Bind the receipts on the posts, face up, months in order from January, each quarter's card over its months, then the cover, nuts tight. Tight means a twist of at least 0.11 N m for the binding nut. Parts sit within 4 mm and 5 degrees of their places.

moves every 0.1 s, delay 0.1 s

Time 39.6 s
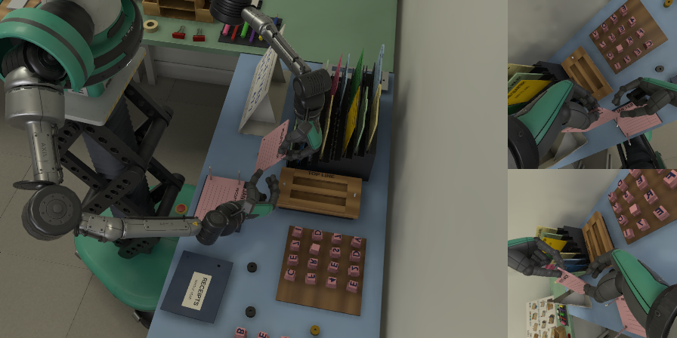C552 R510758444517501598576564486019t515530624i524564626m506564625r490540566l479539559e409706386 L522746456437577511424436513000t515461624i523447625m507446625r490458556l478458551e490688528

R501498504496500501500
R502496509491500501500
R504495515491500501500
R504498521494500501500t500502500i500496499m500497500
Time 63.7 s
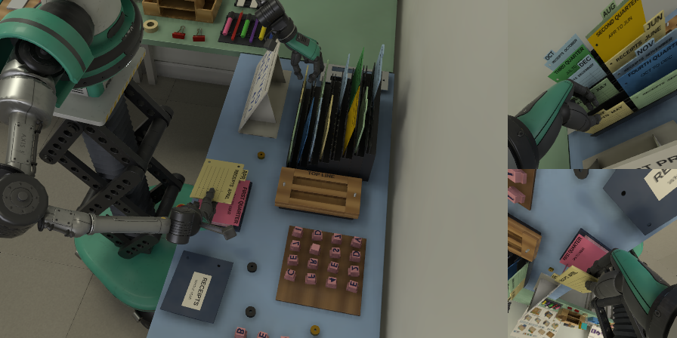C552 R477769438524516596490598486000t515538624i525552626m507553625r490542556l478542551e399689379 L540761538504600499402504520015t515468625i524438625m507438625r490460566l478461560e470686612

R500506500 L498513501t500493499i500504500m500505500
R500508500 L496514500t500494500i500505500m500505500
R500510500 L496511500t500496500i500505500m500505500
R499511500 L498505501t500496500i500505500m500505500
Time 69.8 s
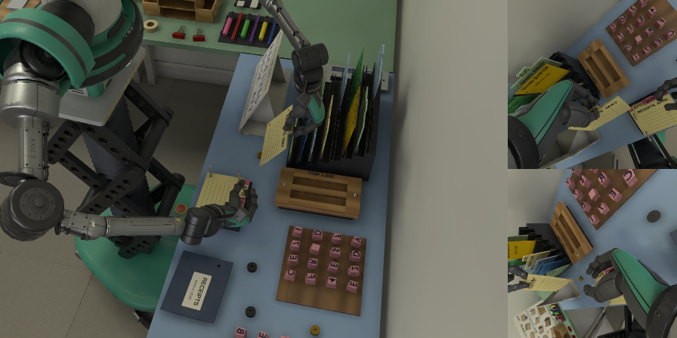C552 R501763440522508597555582481020t515529624i524564625m507564625r490540566l478539560e405699382 L524745470439579510422438513000t515460625i524446625m507446626r490457556l478458551e495687543

R522491510501496482500 L497504494
R518491508501497485500
R514493506501498488500
R508496504501499493500
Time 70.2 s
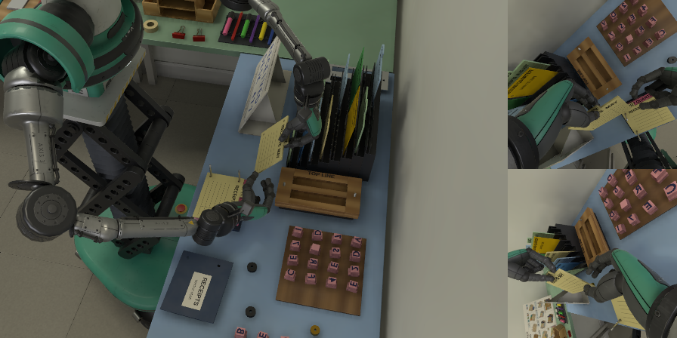C552 R509759444518502598573567486020t515529624i524564625m507564625r490540566l478539560e407706386 L523747467437577510424436513000t515460625i524446625m507446626r490457556l478458551e494687541

hold
R501499500500501499500
hold
R500500500500500500500
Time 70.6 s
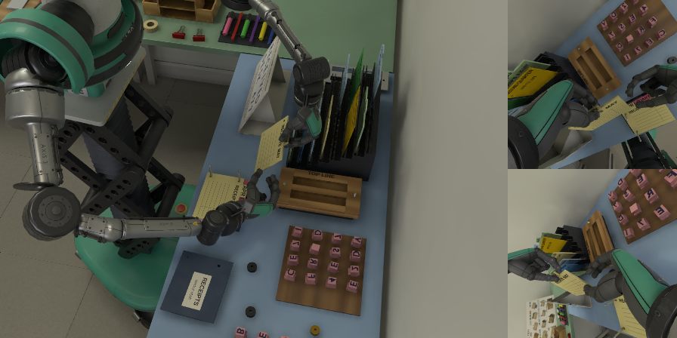C552 R510758444517501598576563486020t515529624i524564625m507564625r490540566l478539560e408708387 L522747467437577510424436513000t515460625i524446625m507446626r490457556l478458551e494687541

hold
hold
R503499514500499500500e507498501
R505499526499499501500t500503500i500497500m499497500
R506499531t500505500i500495500m499495500
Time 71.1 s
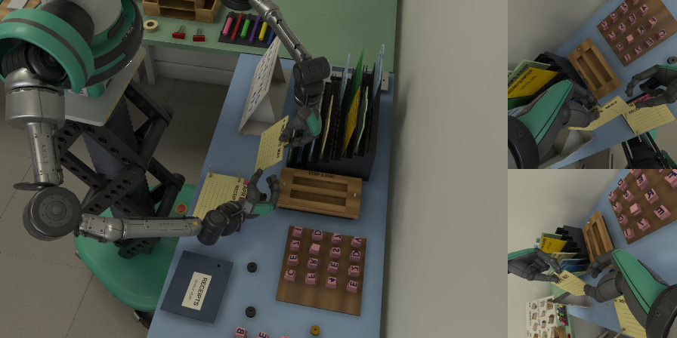C552 R511758448516501599576564487020t515529624i524564625m507564625r490540566l478539560e410707387 L522747467437577510424436513000t515460625i524446625m507446626r490457556l478458551e494687541

R504501525t500505500m500495500
R502500515500499500500t500505500i500495500m500495500
Rt500505500i500495500m500495500
R499499500500500500500t500505500i500495500m500495500
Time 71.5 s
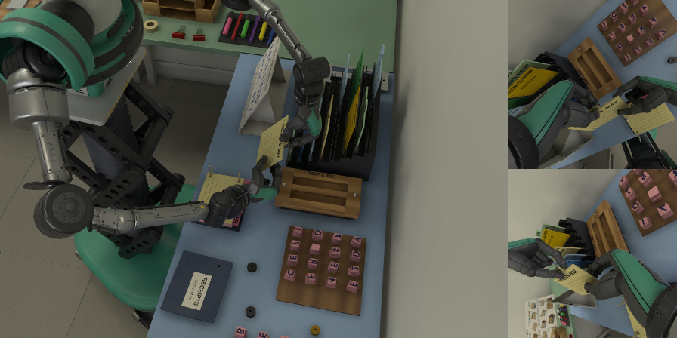C552 R513759456515501599576564487008t515535625i524558625m506558625r490540566l478539560e413708388 L523747467437577510424436513000t515460625i524446625m507446626r490457556l478458551e494687541

Rt500505500i499494500m500495500
Rt500502500m500497500
R500500500t501506498i499498499m500498499l501500499
Rt501511496i499497498m500497497r500501498l501501498
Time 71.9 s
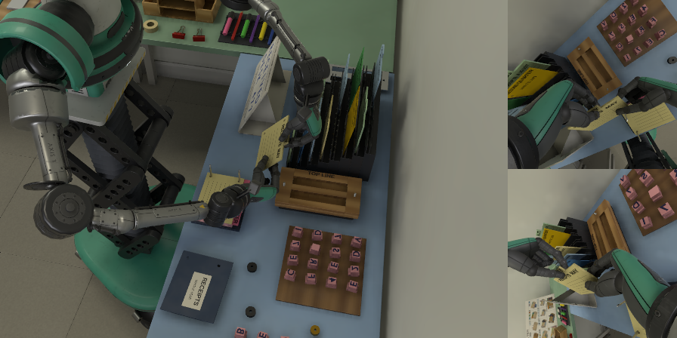C552 R513758456516501599576564487001t515537625i524553626m506554626r490540566l478539560e413708388 L522747467437577510424436513000t515460625i524446625m507446626r490457556l478458551e494687541

Rt502514494i499495497m500495496r500500497l501501497
Rt501512495r500500497 Lt501489496i499504498m499506497
Rt501512496i498493498m499493497r500500497l500500498 Lt500496499i500501500m500502499
Ri498493498r500500497l500500498 Lt500501500i500499500m500499500
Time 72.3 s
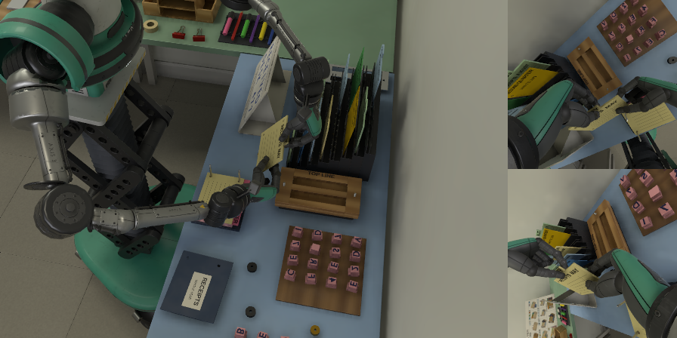C552 R513759456516501599576564487000t515540624i524554625m507554625r490540562l479540557e413708388 L522747467437577510424436513000t516460625i524445625m507446626r490457556l478458551e494687541

Rr500500497l500500498 Lt500501500i500499500m500499500
Lt500502500i500498500m500498500
Rt501513495r500501497l500501498 Lt500502500i500498500m500498500
Lt500505500i500495500m500494500r500501501l500501501
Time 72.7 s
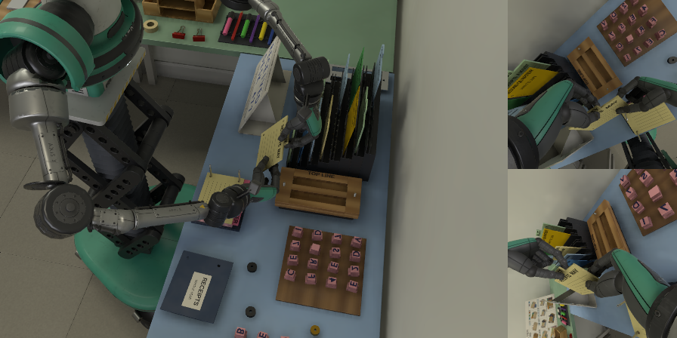C552 R513759456516501599576564487000t515539624i523554626m506554625r490540559l479540554e413708388 L523747467437577510424436513004t515463625i524443626m507444626r490457556l478458551e494687541

Lt500506500r500501502
Rr499501498l500501498 Lr500502506l501502505
Li499498500m499499500r500501504l501501503
Li499499500r500501506l501501505
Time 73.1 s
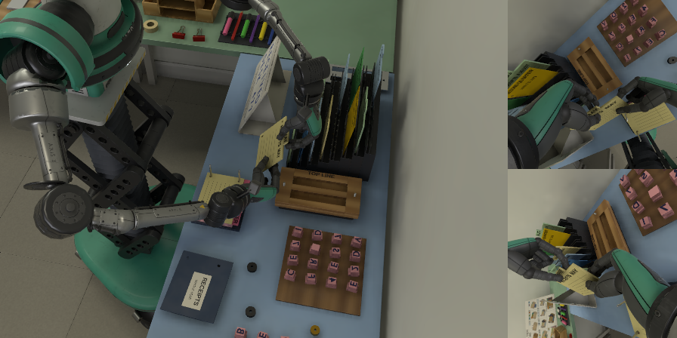C552 R513759456516502599575564487000t515539624i523554626m506554625r490541557l478541552e413708388 L523747467437577510424436513015t515468625i524439626m507438626r490459560l478460554e494687541

Rr500502499 Lr500501505l501501504
L501498500
L508490499r500500502l500500502
R499500500 L515482499500500499500
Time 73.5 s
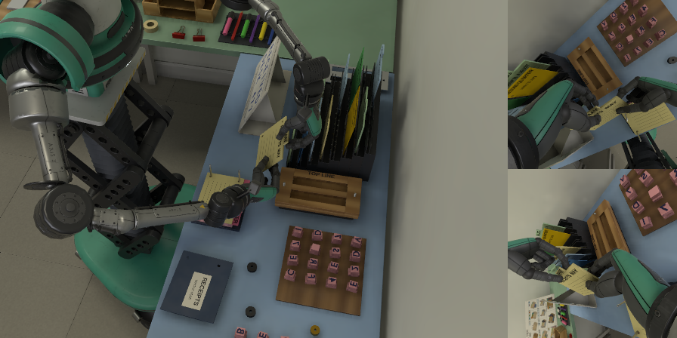C552 R513759456516502599576564487000t515539624i523554626m506554625r490543556l478542551e413708388 L523746467437577510424436513015t515469625i523438626m506438626r490460565l479461559e494687540

R492504498500500503500 L521482503499500493500
R485508496500501507500 L523487510498500486500
R479508493500502511500 L522492515497500483500
R476504491501502515500 L519496516497501482500
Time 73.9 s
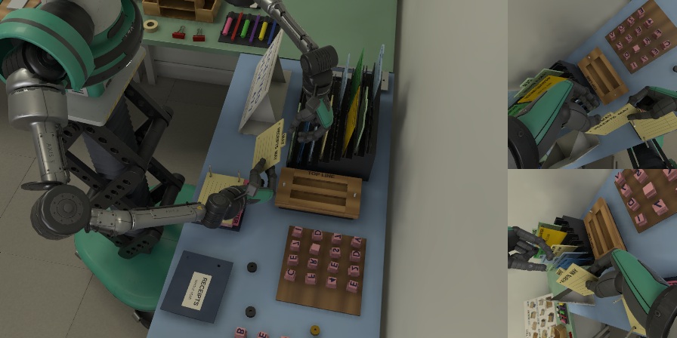C552 R509761455517502599571569486000t515539624i523554626m506554625r490543556l478542551e410705386 L532740469447585509417447514015t515469625i523438626m506438626r490460566l478461560e496683545

R475500489501502517500 L518498516496501481500e505494531
R476498488500502518500 L517499515496501481500e503495531
R477497487500502518500 L517500515497501482500
R478496487500502517500 L517502515497501482500
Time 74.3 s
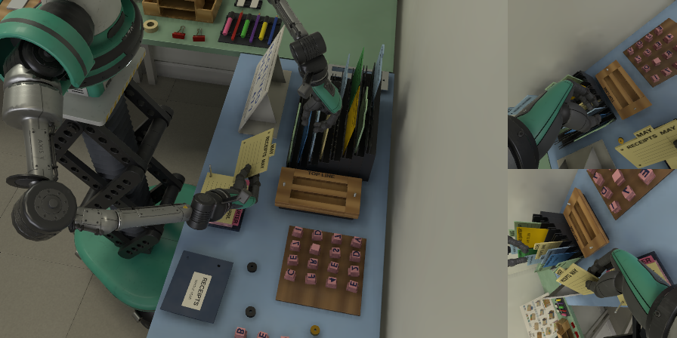C552 R499761450520506598552584484000t515539624i523554626m506554625r490543556l478542551e407695381 L541740475472596505406471518015t515469625i523438626m506438626r490460566l478461560e497682558

R478497488501501517500 L518506516496501482500
R478497488501501518500 L516509515496501483500
R478499488500501518500 L513510513497501485500
R478501488500501517500 L510510510498500489500
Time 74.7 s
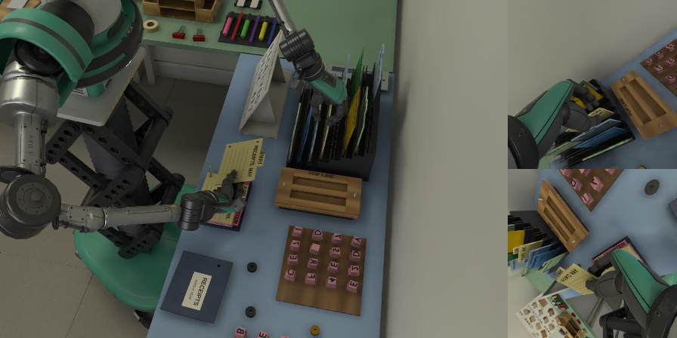C552 R490760445521510597529594484000t515539624i523554626m506554625r490543556l478542551e402688379 L549743481496600501402496520015t515469625i523438626m506438626r490460566l478461560e496684567

R477507487501502517500 L506506506499500493500
R478512488501502517500 L503503502
R481515490500501514500
R486514493500501511500
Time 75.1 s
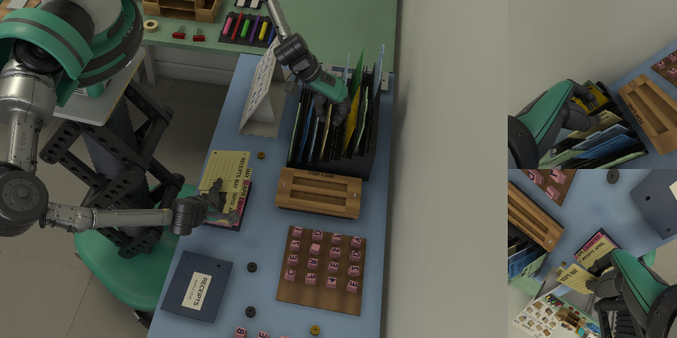C552 R480764440521514597505599485000t515539624i523554626m506554625r490543556l478542551e400686378 L551745483505600499402505520015t515469625i523438626m506438626r490460566l478461560e496685569

R492509496
R496504499500500503500
hold
hold
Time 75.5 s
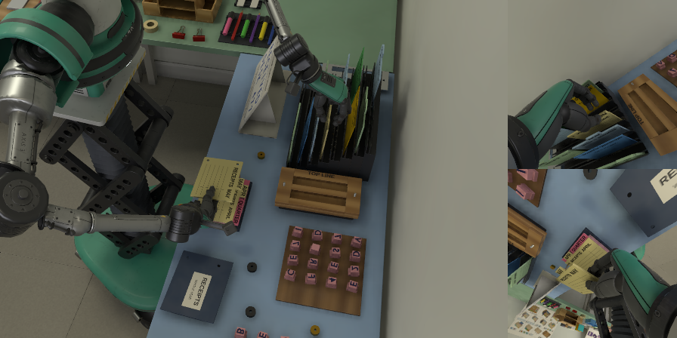C552 R477767439521516597497599485000t515539624i523554626m506554625r490543556l478542551e400687378 L551745483505600499402505520015t515469625i523438626m506438626r490460566l478461560e496685569

hold
R500502500500502500500 L500505500
R500504500499504500500 L500510501500500501500
R500505500 L500513501
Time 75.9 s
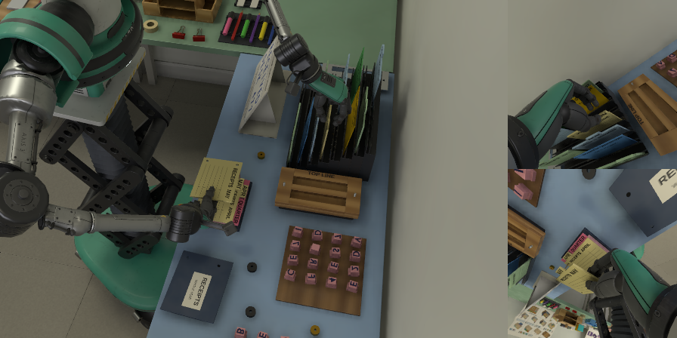C552 R477768439523516596496599484000t515539624i523554626m506554625r490543556l478542551e400687378 L551747483504600499402505520015t515469625i523438626m506438626r490460566l478461560e495686569

R500505500 L500512500t500495500i500503500m500504500
R500507500 L497514500t500493500i500505500m500507500e500503498
R500508500 L495514501t500493499i500506500m500507499
R500510500 L496510501500500500500t500494499i500506500m500507499
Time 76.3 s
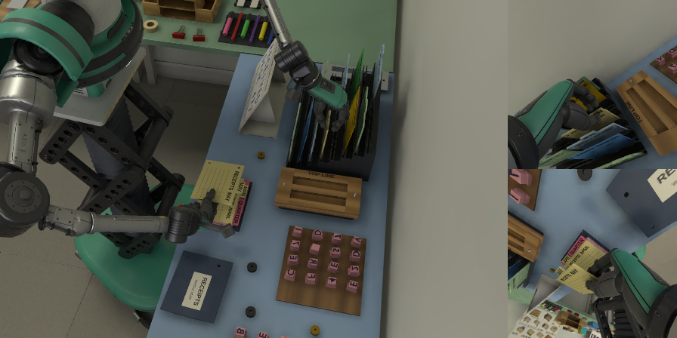C552 R477771438524517596496599484000t515539624i523554626m506554625r490543556l478542551e400688378 L551752483504600499402504520006t515464625i524442626m506443626r490460566l478461560e495688568

R499510501 L497505501t500495500i500506500
R499507500 Lt500499499i500502499m500501499
Lt500494497i499502498m500503498r500500499l500500499
L500501500t501488495i499503498m499505497r500500497l501500497
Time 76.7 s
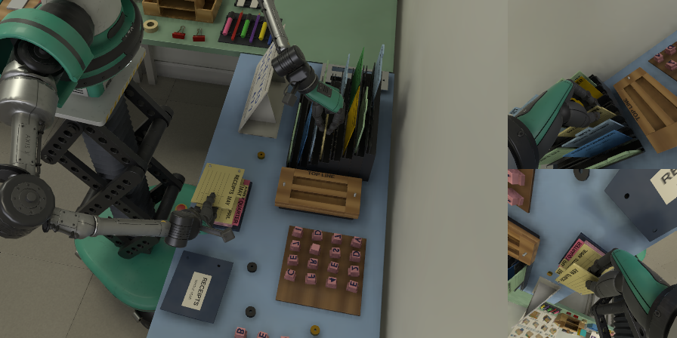C552 R477774438524517596496599484000t515539624i523554626m506554625r490543556l478542551e401690379 L550754484504600499402504520001t515462625i524446626m506446626r490460566l478461559e495688568

Lt501486495i499505498m499506497
Lt501488496r500500497l501499497
Lr500500497
R500502501498501501500 L500495500l500500498
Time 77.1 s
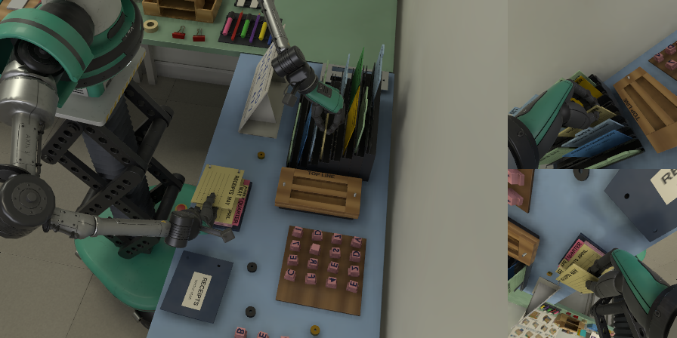C552 R477774438524517596496599484000t515539624i523554626m506554625r490543556l478542551e401689379 L550754484504600499402504520000t515461624i524446625m506446625r490460562l479460556e495688568

R501506502495500502500 L500486500r500500497l500500498
R501508502493500502500t500506498i500497499m500497499e508497500 L500472501
R501508502493500501500t500499500i500500501m500500501 L499459501r500499497l500499498
R501505503495500501500i500501500m500501500 L499451501
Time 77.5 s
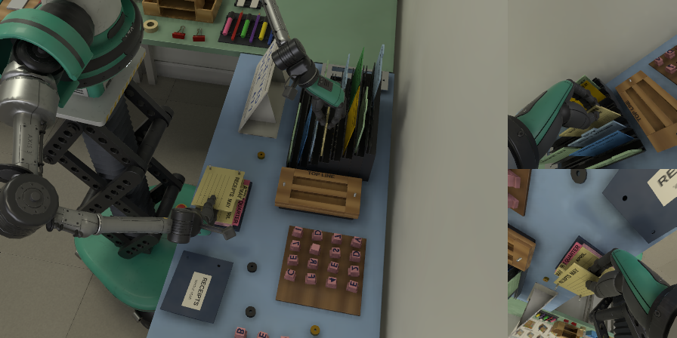C552 R478777438524525594494597476001t514539624i524554626m506555626r490543556l478542551e404689379 L550744484504600499402504520000t515461624i524446625m506446625r490459559l479460553e496684570

R500503503t500498500i499502499m500501499 L499447501e502477504
R499501496499500500500t500498500i500503499m500502499 L499446500r500499498l500499498e502475502
R496500486t500498500i500503500m500503500 L499446500e502475499
R495495479t500493500i500508500m500508500r500498504l501498502 L495453495501500504500
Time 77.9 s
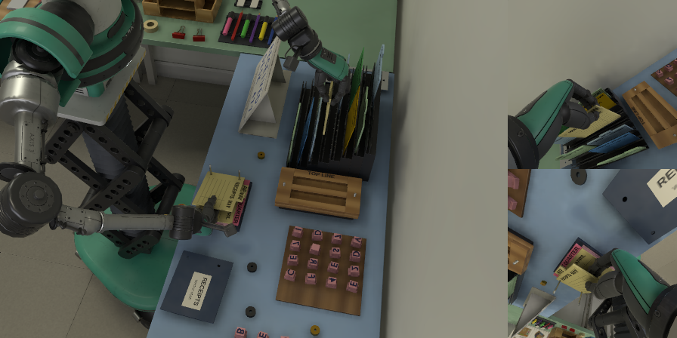C552 R477778437524527593493596473006t514536624i524557626m506557625r490543556l478542551e403688379 L549723484504600499402504520000t515461624i524446625m506446625r490458556l478459551e496675571

R496485478500500499500t501494500l501497503 L488463488502499510500
R503480485501499494500r500498507l500499505 L482478480503499514500
R514482497501497488500l500500504 L479491477503499517500
R522487507501496483500t500499500r500500502l500500502 L478501476504500518500
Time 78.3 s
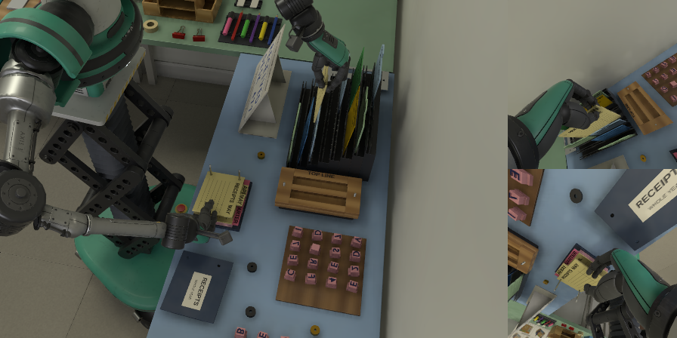C552 R478772431525525594502597474019t515530624i523564625m506564625r490540562l478539556e399686378 L542712477486599502403486518000t515461624i524446625m506446625r490458556l478459551e497670562

R525490511502496481500r500500502l500500502 L479507475504500518500
R525490511502496481500r500500502 L479515475503499518500
R525490510502497481500l501500502 L478524476503499518500
R525490511502497481500r500500502 L479534478503499516500e496513469
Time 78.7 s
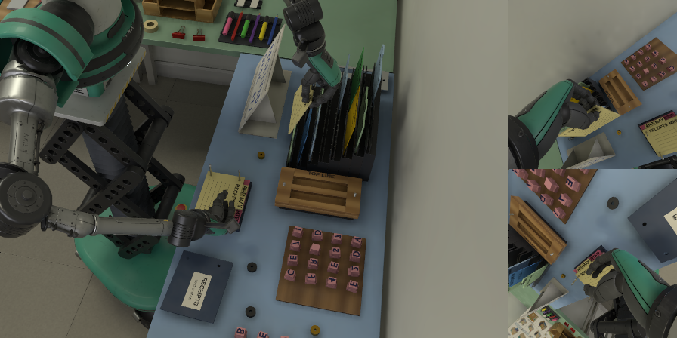C552 R489767435524516596529593477019t515530624i523564625m506564625r490540565l478539558e402689379 L532718467461592507410460516000t515461624i524446625m506446625r490458556l478459551e497673548

R525490511501497481500l501500501 L481541480503499514500
R525490511501496481500l500500501 L484546483502499513500
R525490510502496481500 L485549484502500512500
R525490510502497481500 L487544486502500510500
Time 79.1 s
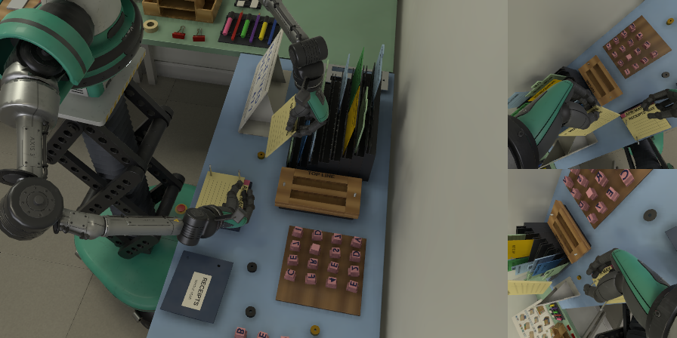C552 R499763440521508597554582481019t515530624i523564625m506564625r490540566l479539559e405695381 L524736460443582510419443514000t515461624i524446625m506446625r490458556l478459551e494681536

R525490511502497481500 L489535489501500507500
R522491510501497483500 L493523493501499505500
R518493508501497486500 L497512496
R512495505501499490500
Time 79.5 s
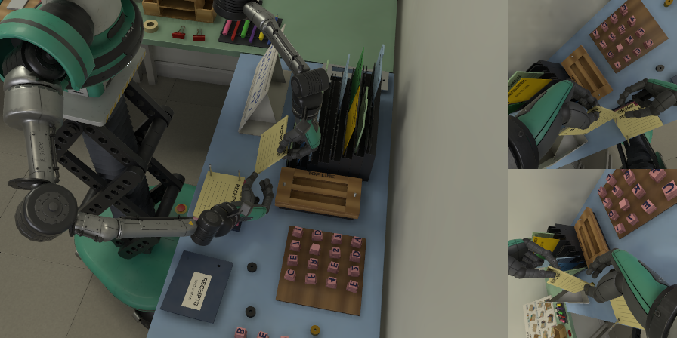C552 R509759444517502598573567486019t515530624i523564625m506564625r490540566l479539560e408704385 L521747456437577511424436512000t515461624i524446625m506446625r490458556l478459551e491686529

R507497503501500495500 L500500500
hold
hold
hold
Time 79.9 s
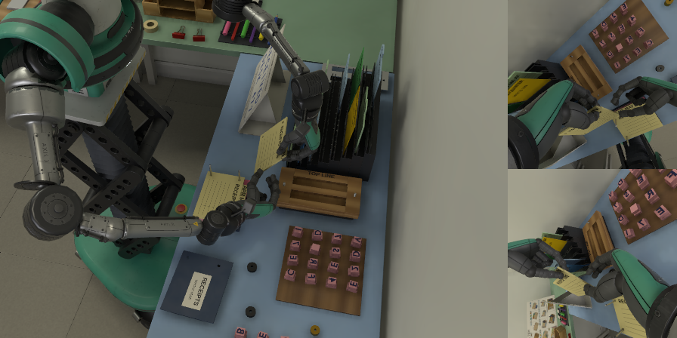C552 R510758444517500599576564487019t515530624i523564625m506564625r490540566l479539560e409706386 L521747456437577511424436512000t515461624i524446625m506446625r490458556l478459551e491686529

R502498506497498500500
R505496513495497501500
R506496520495497501500
R504499522t500502500i500497500m500498500
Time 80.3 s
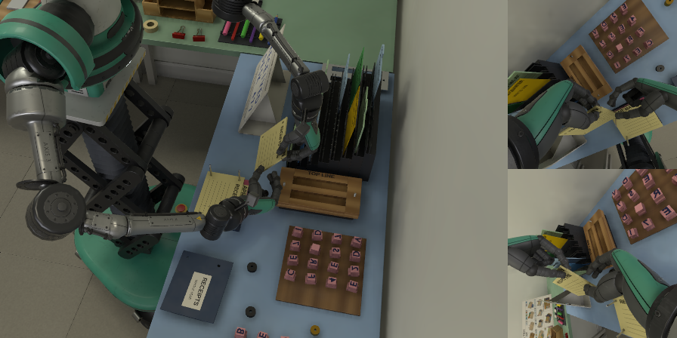C552 R512758449514505599576564486019t515530624i523564625m506564625r490540566l479539560e412704386 L521747456437577510424436512000t515461624i524446625m506446625r490458556l478459551e491686529

R503501520t500504500i500495500m500496500
R501501516t500504500i500495500m500496500
R501500508t500504500i500495500m500495500
R500499503t500504500i500495500m500495500
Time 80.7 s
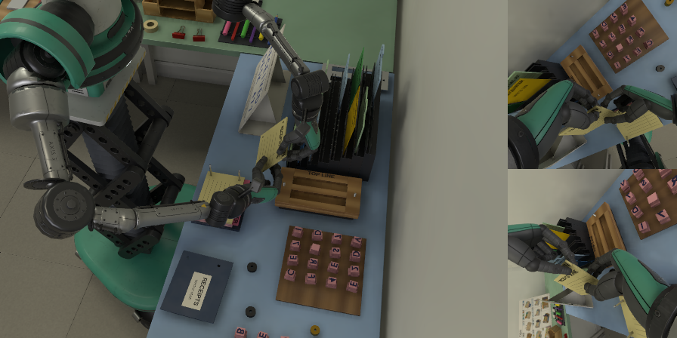C552 R513758455514506599576564486010t515534624i523558626m506559625r490540566l479539560e415705387 L521747456437577510424436512000t515461624i524446625m506446625r490458556l478459551e491686529

Rt500504500i500494500m500495500
Rt500504500i500494500m500495500
Rt500504500m500495500
Rt500502499i500498499m500500499
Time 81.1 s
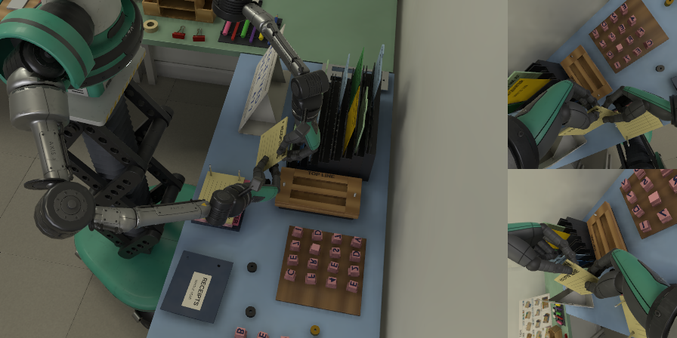C552 R513758455514506599576564486002t515537625i524553626m506554626r490540566l479539560e415705387 L521747456437577510424436512000t515461624i524446625m506446625r490458556l478459551e491686529

Rt501507497i499496498m500499498r500500498l500500499
Rt501512495i498494497m499497497r500500497l501500497
Rt501512496i498493497m499495498r500500497 Lt502491497i499503499m500505497r500499500
Rr500500497l501501497 Lt501497499i500501500m500502499
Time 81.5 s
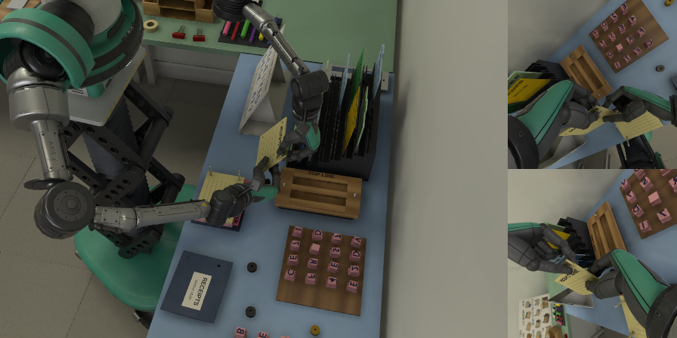C552 R513758455514506599576564485000t515539624i523553626m506554624r490540563l479539557e415705387 L521747456437577510424436512000t515461624i524446625m506446625r490458556l478459551e491686529

Rr500500497 Lt500501500i500499500m500499500r500501500
Rr500500497l500500498 Lt500501500i500499500m500499500r500501500
Rr500500497l500500498 Lt500502500i500498500m500498500
Lt500502500i500497500m500497500
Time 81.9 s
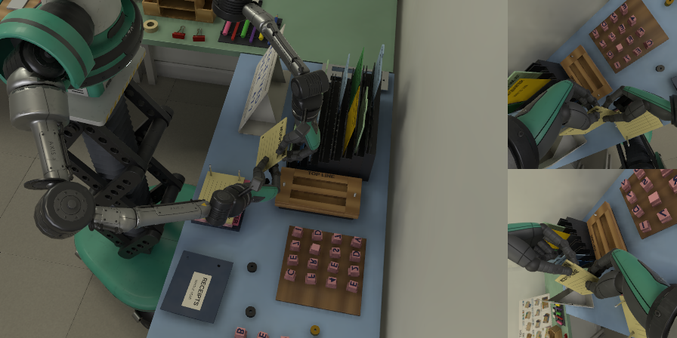C552 R513758455514506599576564485000t515538624i523553625m506553624r490540560l479540554e415705387 L521747456437577510424436512003t515463624i524444625m506444625r490458556l478459551e491686529

Rr500501497l500501498 Lt500505500i500495500m500494500r500500501l500501501
Lt500504500i500495500r500502503
Lr500501506l501502505
Rr499501499l500501498 Lr500501504l501501504
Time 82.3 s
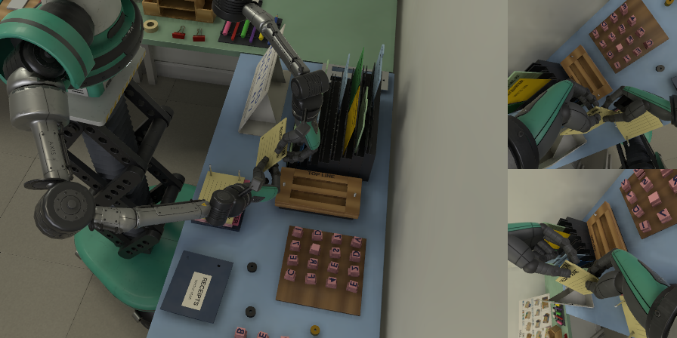C552 R513758455514506599576564485000t515538624i523553625m506553624r490541557l478541552e415705387 L521747456437577511424436512013t515467624i524439625m506439625r490460559l478460553e491686529

L501499500t500501500
L507491499r500499504l500499503
R499501500r500501499 L515481500500500499500l500500503
R492505498501501503500 L523472508499501495500
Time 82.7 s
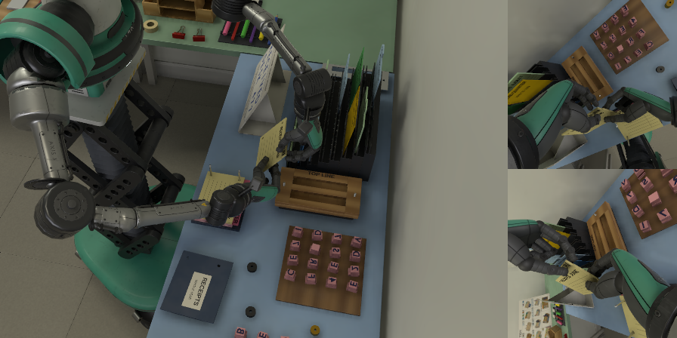C552 R513758455514506599576564485000t515538624i523553625m506553624r490542556l478542551e415705387 L524743456437577510424436512014t515468624i524439625m506438625r490459564l478460557e490684527

R485508496501501507500 L527467517498501490500r500500502l500500502e512480522
R478508493500502511500 L529465526497500486500l500500501
R476504491500503515500 L528466531497500484500
R475501489501503517500 L528471533497501483500
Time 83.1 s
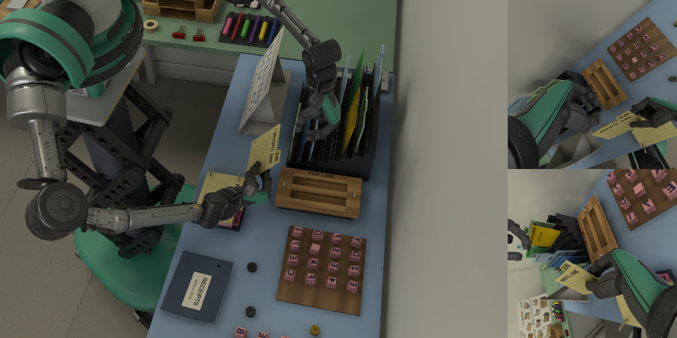C552 R505761452516507598565574484000t515538624i523553625m506553624r490543556l478542551e411700384 L536730465452588508414452515014t515468624i524439625m506438625r490459566l478460559e495677540

R476498489501502517500 L529476533497501483500t500498500i500501500m500501500l501501501
R477497488501502518500 L530484533497501483500t500497499m500502499l501501500
R478497488501503518500 L531489534497501482500t500499500m500501500
R478497488501503518500e491479493 L530494534496501482500t500497500i500501500m500502500
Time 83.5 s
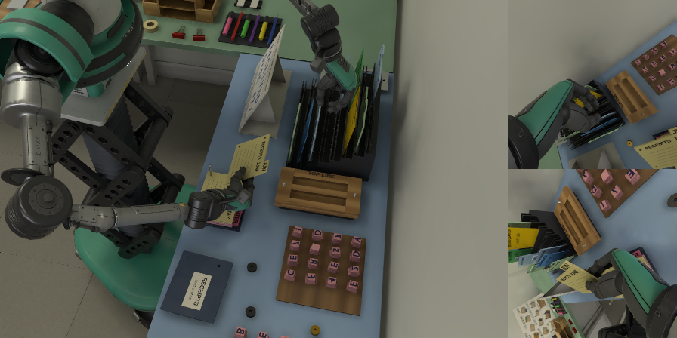C552 R496760448519510598544588483000t515538624i523553625m506553624r490543556l478542551e407691380 L550723478476597505405475518011t515466624i524439625m506440625r491459566l479461559e498674557

R477497489501502517500 L530497534496500482500t501493498i499503499m500503499r499500497l500499498
R478498488501502517500 L530501534497500483500t500501500i500501500m500499500r499500500l500500501e495502536
R477502489501502518500 L529505533497501483500i500499500m500499500l500500501e494503534
R477508488501502518500 L526518530497501484500e493509530
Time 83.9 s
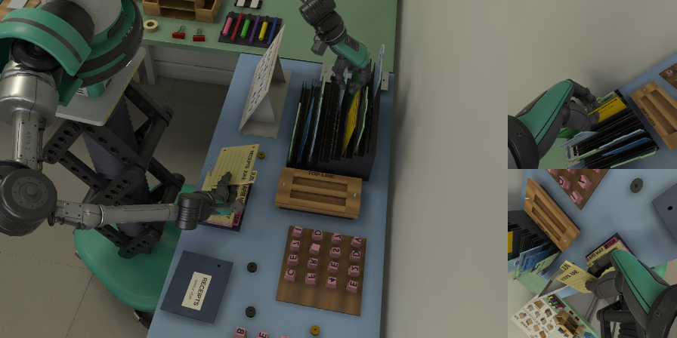C552 R486760443521513597520597483000t515538624i523553625m506553624r490543556l478542551e403685378 L563723492501600500402501519009t515465623i523441625m506440625r490459566l479461559e496675572

R477513489501502517500 L522532525497500487500
R482514491501502514500 L516535518498500491500
R486515493501502510500 L510529511499500494500
R492510496500501506500 L505517506500500496500
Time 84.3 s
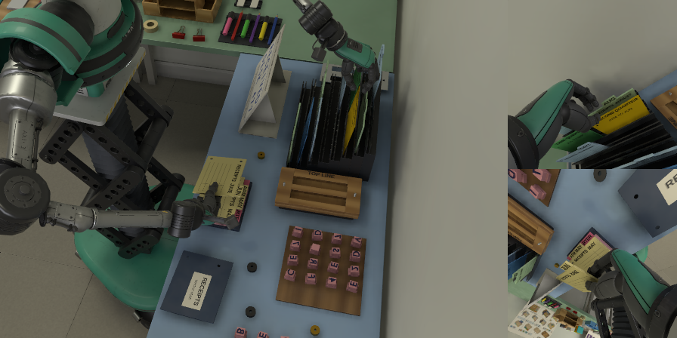C552 R478766439521516596499599484000t515538624i523553625m506553625r490543556l478542551e401685378 L571736500515599497403515520011t515467624i523440625m506440625r490459566l479461560e494681579

R496504498500500503500 L502507502
hold
hold
L500500500
hold
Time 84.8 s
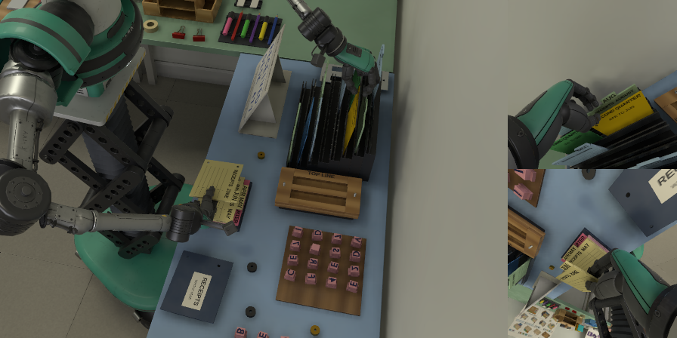C552 R477767439521516596496599484000t515538624i523553625m506553625r490543556l478542551e401685378 L571737501517599497403517519011t515467624i523440625m506440625r490459566l479461560e494682579

R500500500 L500501500499500499500
R501503500502501501500 L499505500499500497500
R501507501504502502500 L497510500499500495500
R501508501504501502500 L497512499499500496500
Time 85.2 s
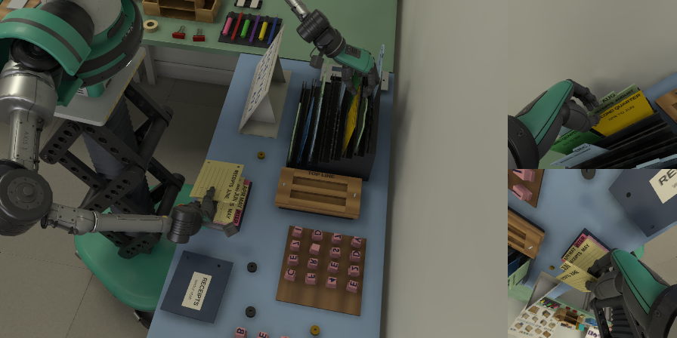C552 R478769439522514597495599487000t515538624i523553625m506553625r490543556l478542551e402686378 L571740501520598496404521519011t515467624i523440625m506440625r490459566l479461560e493684580

R500507501 L497512500t500499500i500501500m500502500
R500506500 L495509501t500496500i500504500m500504500
R500508500 L492508502
R499510500 L492506502i500504500m500504500e499499504
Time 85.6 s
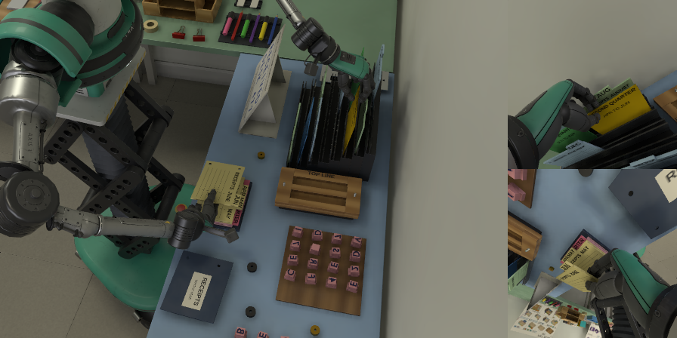C552 R478772439522513597494599489000t515538624i523552625m506553625r490543556l478542551e404688379 L569744501522597495404522519005t515464624i523443625m506444625r490459566l479461560e492686581

R499510500 L494505501t500497500i500504500m500504500
R500507500 L497502500i500504500m500504500
Lt500497500i500504500m500504500
Rt501512496m500497499 Lt500499500i500500499m500501500
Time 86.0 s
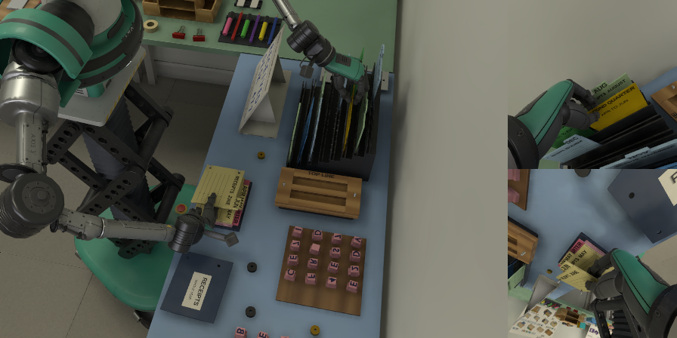C552 R478775439522512597494599489000t515538624i523552625m506553625r490543556l478542551e405689379 L568745501522597495404523519000t515462624i524447625m506447626r490459566l479461560e492686582

Lt501494498i499502499m500502498r500500498l500500499
R499500500 L500499501t501489496i499503498m500504497r500500497l501500497
R499503501497500500500 L501494501501500503500t501489496i499504499m499505497
R500506502495500501500t501509497i499495498 L501487500501500506500i499505498m499506497r500500497l501499497
